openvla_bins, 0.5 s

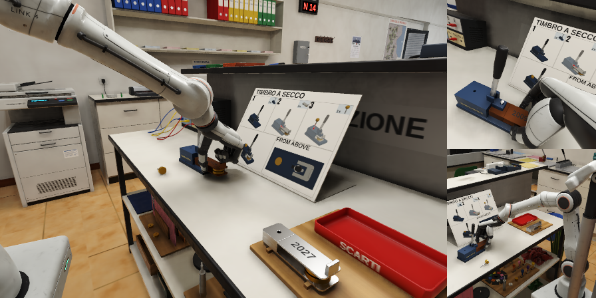R -33 52 821, -20 82 53, 79 -19 59, 26, tips 22 34 177, 22 100 178, 9 61 105, -14 57 94, -30 55 85. Base. Camera 323, -1 -96 -29

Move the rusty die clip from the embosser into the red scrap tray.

128 128 128 128 128 128 19 129 147 123 131 108 122 128 127 122 128 128 123 129 129 124 128 128 128
